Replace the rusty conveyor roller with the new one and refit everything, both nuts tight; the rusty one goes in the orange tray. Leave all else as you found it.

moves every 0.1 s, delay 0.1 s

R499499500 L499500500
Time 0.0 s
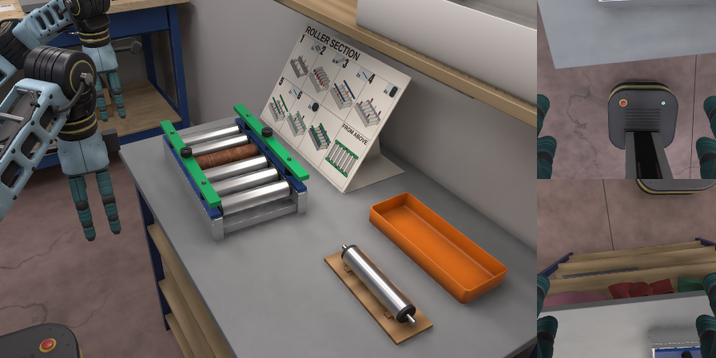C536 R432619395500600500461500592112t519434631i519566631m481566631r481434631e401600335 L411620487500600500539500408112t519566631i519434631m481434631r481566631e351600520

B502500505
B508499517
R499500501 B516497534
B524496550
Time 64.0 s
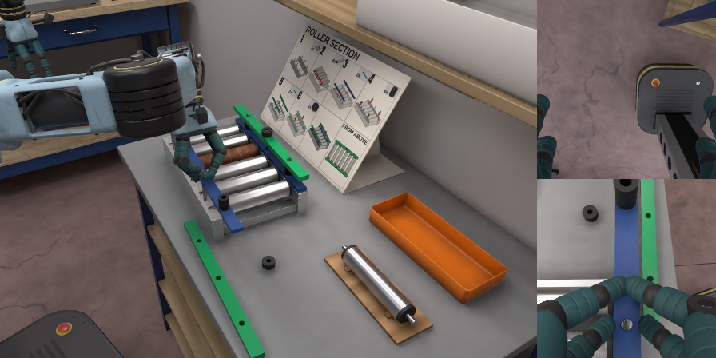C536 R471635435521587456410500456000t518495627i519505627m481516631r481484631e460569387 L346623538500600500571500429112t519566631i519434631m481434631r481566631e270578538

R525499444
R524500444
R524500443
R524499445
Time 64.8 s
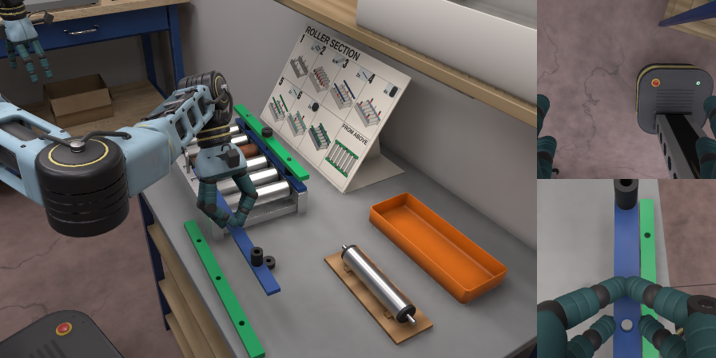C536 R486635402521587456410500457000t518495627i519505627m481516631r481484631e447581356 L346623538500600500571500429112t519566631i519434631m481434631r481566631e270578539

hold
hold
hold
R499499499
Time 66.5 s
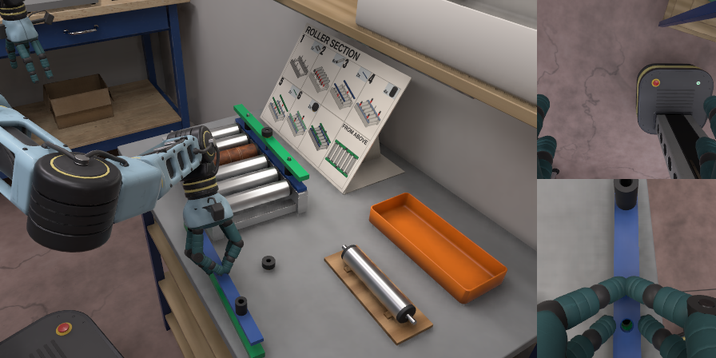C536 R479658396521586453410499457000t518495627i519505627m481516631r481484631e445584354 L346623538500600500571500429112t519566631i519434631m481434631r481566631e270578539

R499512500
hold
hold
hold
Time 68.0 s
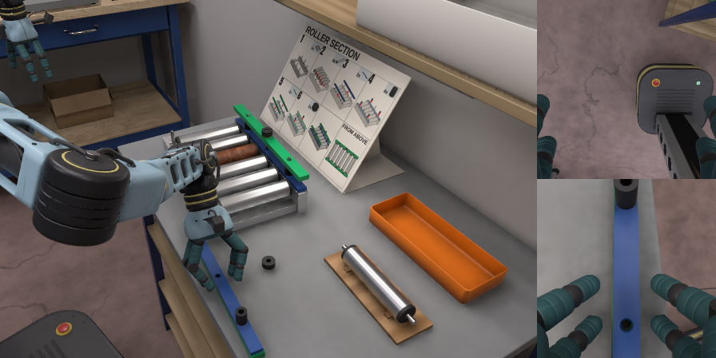C536 R478663396521586454410499456039t518472631i519527631m481529631r481471631e446584355 L346623538500600500571500429112t519566631i519434631m481434631r481566631e270578539

R500495500
R500481500
R499464500
R499446499
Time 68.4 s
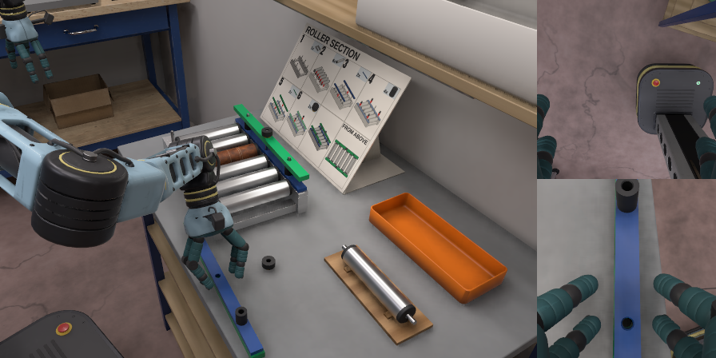C536 R479660397521586454410499456041t518471631i519528631m481529631r481471631e446584355 L346623538500600500571500429112t519566631i519434631m481434631r481566631e270578539

R499434502500501500500
R499430510501505499500
R499436523503511499500
R498453542506520498500
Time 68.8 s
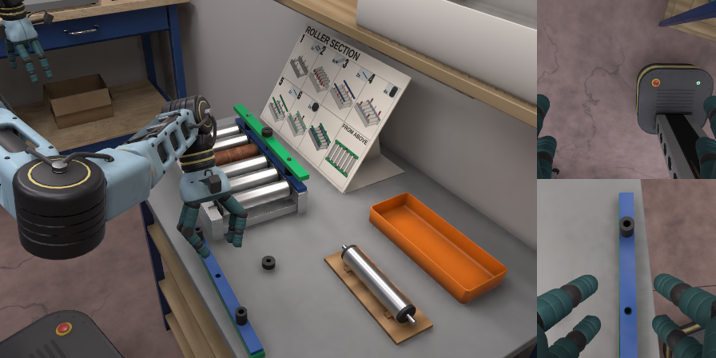C536 R478640398521587455409500458041t518471631i519528631m481529631r481471631e442584351 L346623538500600500571500429112t519566631i519434631m481434631r481566631e270578539

R498471559509527498500
R497486569511532497500
R496494574512533497500
R496497575512534497500
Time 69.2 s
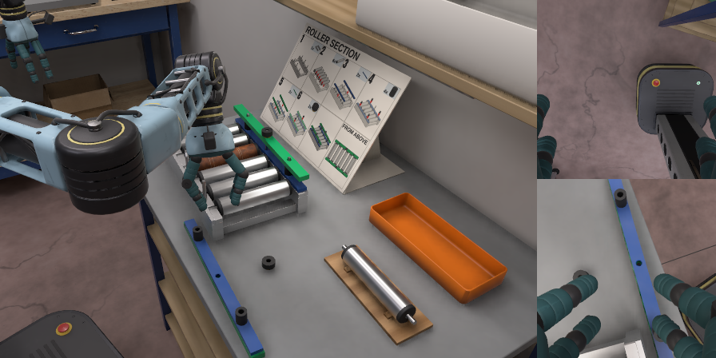C536 R478631414512590458402505481041t518471631i519528631m481529631r481471631e452578363 L346623538500600500571500429112t519566631i519434631m481434631r481566631e271578539

R495499575513534497500
R495499575513535496500
R495500575513534496500
R496499575513534496500
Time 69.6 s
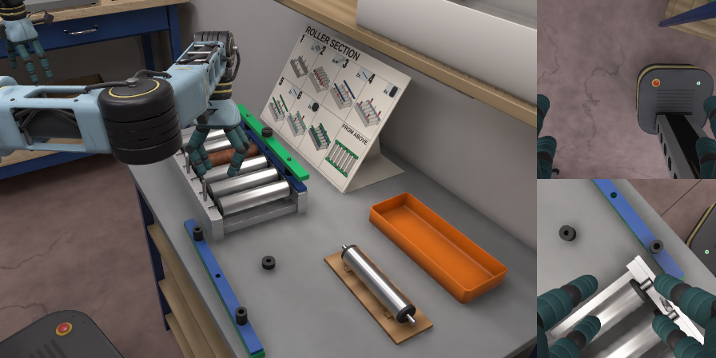C536 R476631441501595469404509525041t518471631i519528631m481529631r481471631e459574381 L346623538500600500571500429112t519566631i519434631m481434631r481566631e270578539

R496499575514534496500
R495499574514534496500
R495501573514535496500e499498546
R495507571514536495500
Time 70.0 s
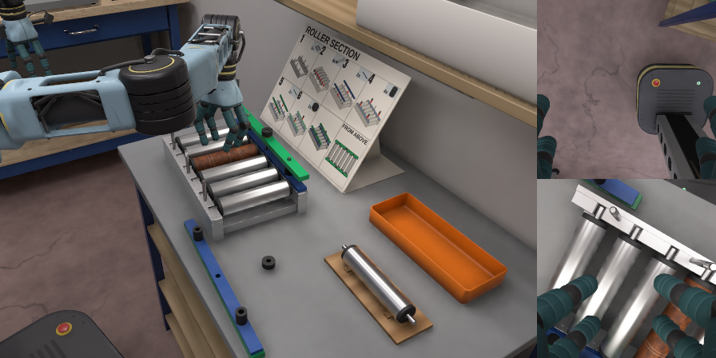C536 R475631462496598481417507556041t518471631i519528631m481529631r481471631e462573398 L346623538500600500571500429112t519566631i519434631m481434631r481566631e270578539

R496515562513536494500
R497524542511531494500
R498528521508524494500
R499522507
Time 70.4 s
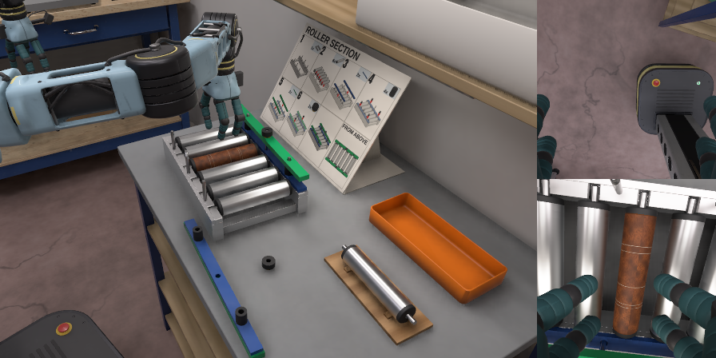C536 R474636484497600496448502585041t518471631i519528631m481529631r481471631e461574411 L346623538500600500571500429112t519566631i519434631m481434631r481566631e270578539

hold
R500504499
hold
hold
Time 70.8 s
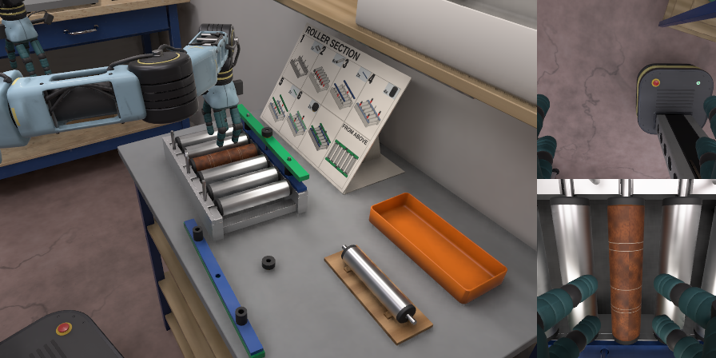C536 R474640485500600499455501590041t518471631i519528631m481529631r481471631e461576411 L346623538500600500571500429112t519566631i519434631m481434631r481566631e270578538

R500512499501501500500
R501525499
R501536499501501500500
R501538499e500513506
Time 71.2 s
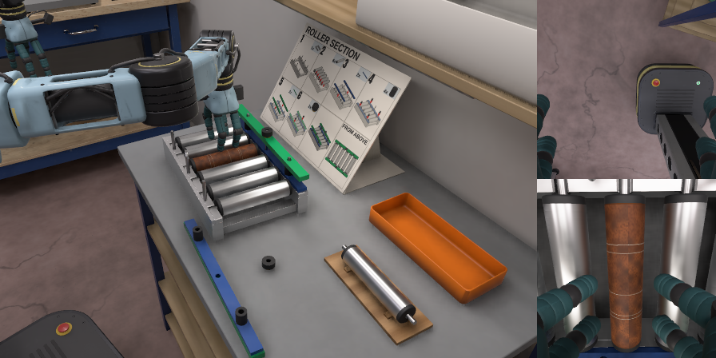C536 R474645485500600500456500590041t518471631i519528631m481529631r481471631e461577411 L346623538500600500571500429112t519566631i519434631m481434631r481566631e270578538

R500533499
R500525499
R499515499
hold
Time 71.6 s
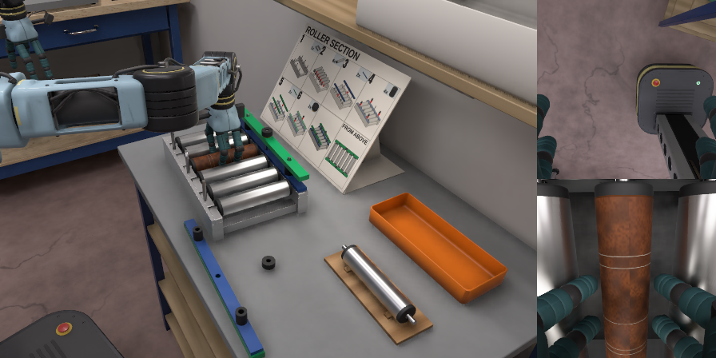C536 R474655486500600500456500590041t518471631i519528631m481528631r481471631e461581412 L346623538500600500571500429112t519566631i519434631m481434631r481566631e270578538

R499503499
Ri500502500
Ri500503500m500503500
Ri500504500r500499501
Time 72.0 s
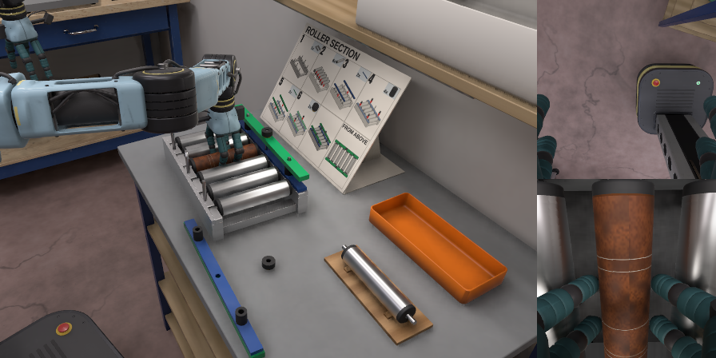C536 R474656486500600501456499590038t518472631i519526631m481527631r481472631e461582412 L346623538500600500571500429112t519566631i519434631m481434631r481566631e270578539

Rm500504501
Rt500505501i500497501m500497501r500504501
Rt500505500r500505500
Rt500505500i500496500m500496500r500505500
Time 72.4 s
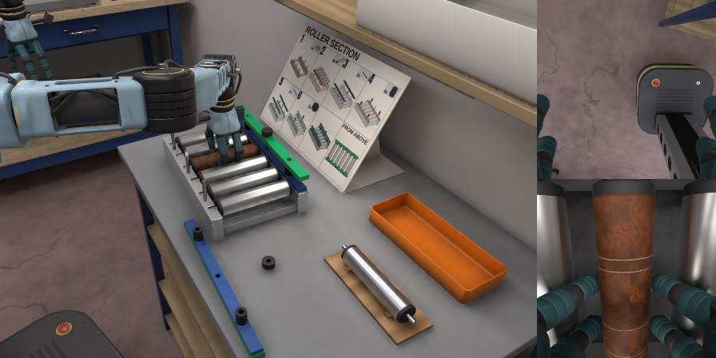C536 R474656486500600501456499590037t518473631i519526631m481526631r481473631e461582412 L346623538500600500571500429112t519566631i519434631m481434631r481566631e270578539

Rt500507498i500491498m500491498r500510498
Rt500520492i500472488m500471488r500529488
Rt500531485i500457474m500456474r500544474
Rt500533483i500453469m500453469r500547469
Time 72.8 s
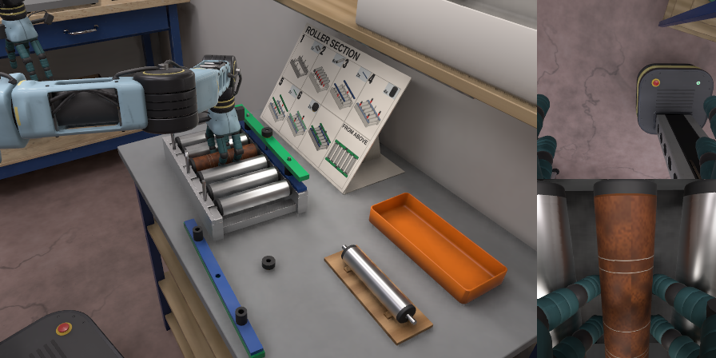C536 R474656486500600500456500590031t518477631i519524631m481524631r481476631e461582412 L346623538500600500571500429112t519566631i519434631m481434631r481566631e270578539

Rr500546470
hold
R500497500499500502500
R500495500499500503500
R500493500498500505500
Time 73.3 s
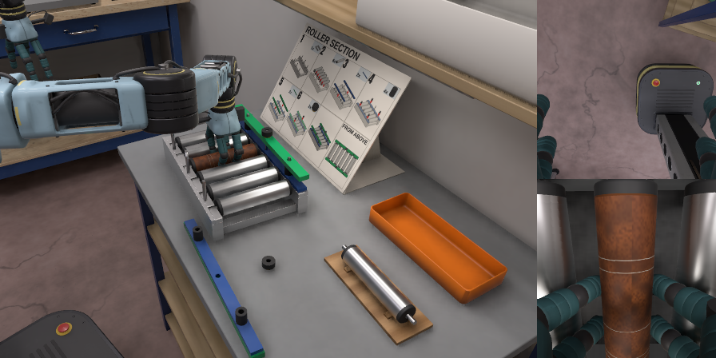C536 R475656486499600500456500590030t518477630i519524631m481524631r481477631e461582412 L346623538500600500571500429112t519566631i519434631m481434631r481566631e270578538

R499492500498500505500
R499492500498500505500
R499492500498501505500
R499493500498500505500
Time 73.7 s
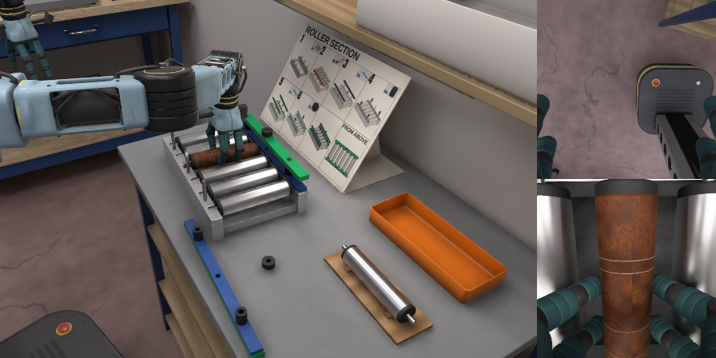C536 R474654486493600498457499590030t518477630i519524631m481524631r481477631e461582414 L346623538500600500571500429112t519566631i519434631m481434631r481566631e270578538

R499493500498500505500
R498494499498500505500
R496494498498500504500
R493495496498500503500
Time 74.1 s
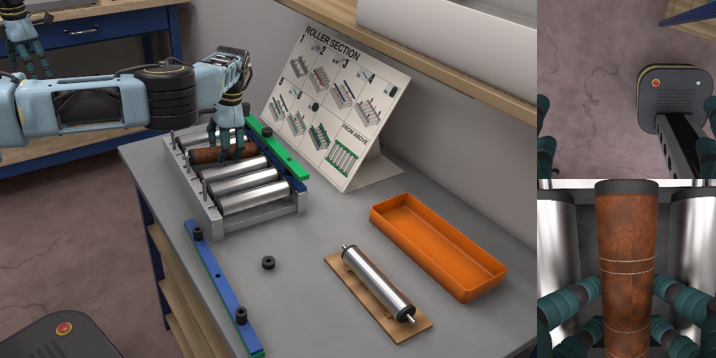C536 R474653486488599495457499590030t518477630i519524631m481524631r481477631e460582416 L346623538500600500571500429112t519566631i519434631m481434631r481566631e270578538

R490494495
R489490494499499502500
R490483494
R491472495500500500500
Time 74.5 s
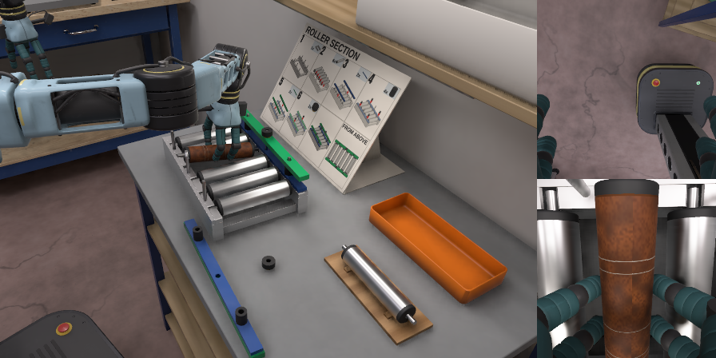C536 R471651484485599493457499590030t518477630i519524631m481524631r481477631e460582415 L346623538500600500571500429112t519566631i519434631m481434631r481566631e270578538

R492465495501500499500
R492462495501500498500
R493464495501500498500e501484493
R495474497501500498500e500486495
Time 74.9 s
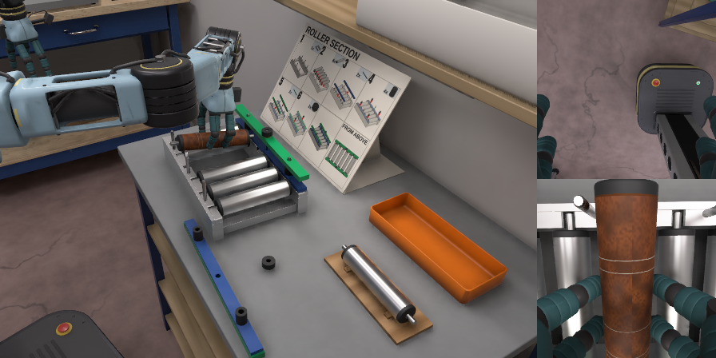C536 R469641483486599494457499590030t518477630i519524631m481524631r481477631e461578412 L346623538500600500571500429112t519566631i519434631m481434631r481566631e270578538

hold
hold
Rt500531485i500453469m500453469
hold
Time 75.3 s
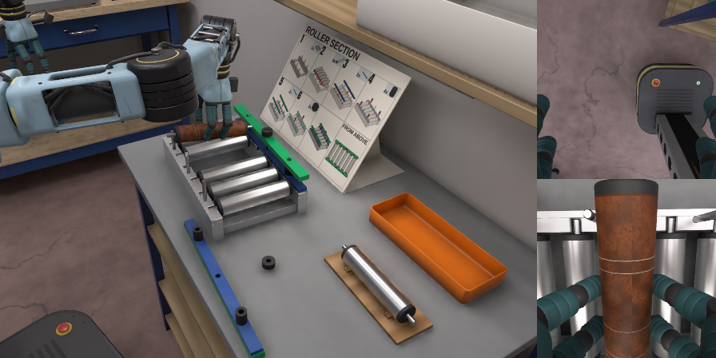C536 R468636483487599495457499590030t518477630i519524631m481524631r481477631e461575410 L346623538500600500571500429112t519566631i519434631m481434631r481566631e270578538

hold
R502491489500504499500
R505483478500509498500
R511478462500515496500
R515478451500520494500
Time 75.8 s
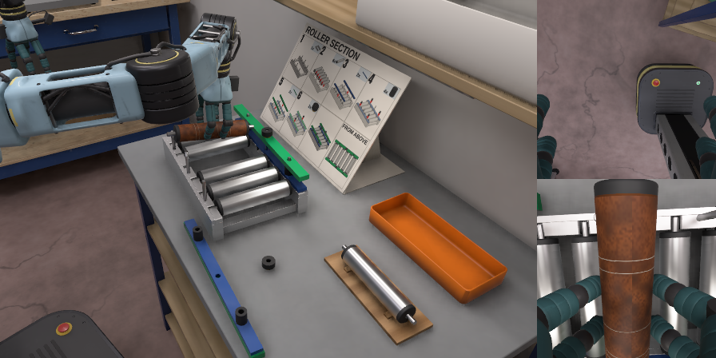C536 R469633479489599496462500592030t518477630i519524631m481524631r481477631e461574407 L346623538500600500571500429112t519566631i519434631m481434631r481566631e270578538

R519483444500523493500
R522487441500524493500
R524493441501525493500
R525497441501525493500
